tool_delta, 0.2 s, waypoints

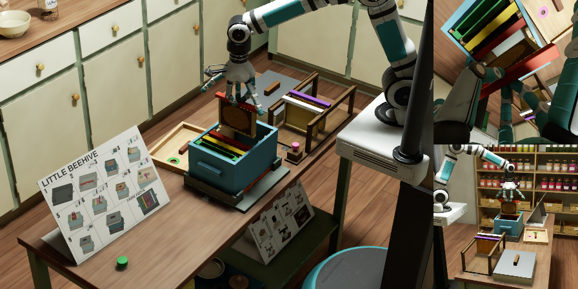R 71 1198 1916, 0 100 0, 60 0 80, 14, tips 0 -16 145, 112 -36 129, 8 12 144, -8 12 144, -112 -36 130. Base. Camera 1488, 0 58 81, 100 0 0

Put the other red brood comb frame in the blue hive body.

R499500509500500500487t500522485i500500500m500482491r500482491l500500500
